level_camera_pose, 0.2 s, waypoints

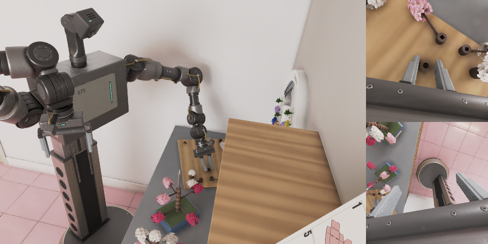R -317 546 665, 0 100 0, -96 0 -28, 110. L 191 1056 1174, 31 74 -59, -89 0 -46, 31. Base. Camera 1086, 2 54 84, 100 -5 0
R421636416500600500404500472110 L548764544531574441411500454031 B500500500

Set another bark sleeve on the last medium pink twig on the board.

L548765544531574441411500454031
